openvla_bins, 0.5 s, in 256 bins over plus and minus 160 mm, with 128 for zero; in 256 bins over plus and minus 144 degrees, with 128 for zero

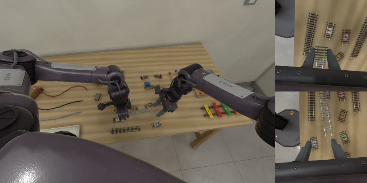R 103 96 730, -42 58 70, -18 -80 57, 50. L -74 125 738, 2 58 82, -24 -79 56, 29. Camera 774, 0 -58 -82

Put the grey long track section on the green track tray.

162 105 107 128 128 128 116 104 70 169 128 113 107 0
